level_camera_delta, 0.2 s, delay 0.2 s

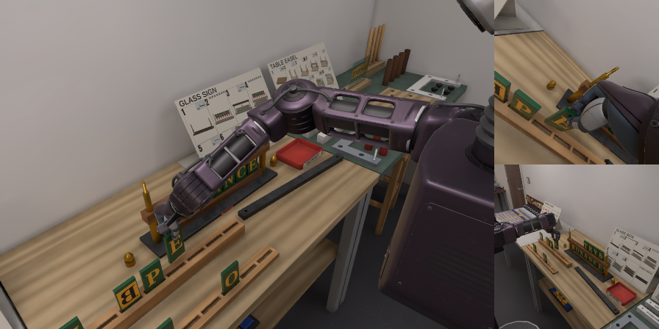R -185 586 552, 0 100 0, -74 0 68, 3, tips 12 28 105, 20 43 106, 6 45 105, -8 35 48, -18 35 43. Base. Camera 729, -1 58 82, 100 1 0

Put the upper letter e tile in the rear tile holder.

R498515482500500500497t503514496i499496499m499494497r499501499l500500500 B500500500
